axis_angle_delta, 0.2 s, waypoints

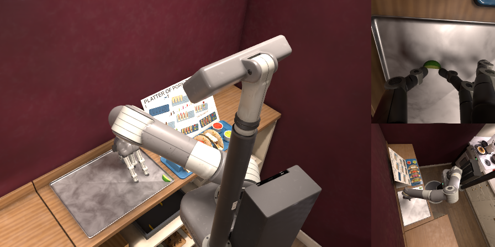R 576 211 907, 1 0 -100, -97 -24 -1, 25, tips 0 -25 176, 30 110 169, 0 23 178, -30 111 168. Base. Camera -422 524 2083, 63 -39 -67, -48 -87 5

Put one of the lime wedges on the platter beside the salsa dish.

position: -0.1 0.0 0.1; rotation: -0.23 0.97 -0.11 0.4; gripper: 1.0; thumb: 0.0 0.9 -0.2; index: 0.0 -0.1 0.1; middle: 0.0 -1.1 -0.4; ring: 0.0 -0.5 0.3
base: 0.0 0.0 0.0
